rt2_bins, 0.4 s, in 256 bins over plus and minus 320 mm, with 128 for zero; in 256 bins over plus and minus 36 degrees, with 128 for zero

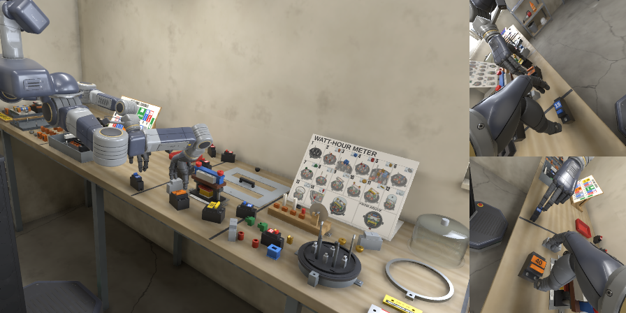R 371 -465 104, 0 0 -100, 29 96 0, 80, tips 15 -1 124, 24 94 126, 7 94 126, -10 40 66, -21 39 60. L 351 -238 104, 0 0 -100, 16 99 0, 80, tips 15 1 124, 24 -94 126, 6 -94 126, -10 -40 66, -22 -39 60. Base. Camera -471 -1333 658, 76 56 -34, 62 -78 9

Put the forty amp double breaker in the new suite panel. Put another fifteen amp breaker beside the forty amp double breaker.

0 128 129 128 128 128 128 40 128 128 128 128 128 128 128 128 128 128 128 128 128 128 128 128 129 128 128 128 128 43 128 128 128 128 128 128 128 128 128 128 128 128 128 128 128 128 128 128
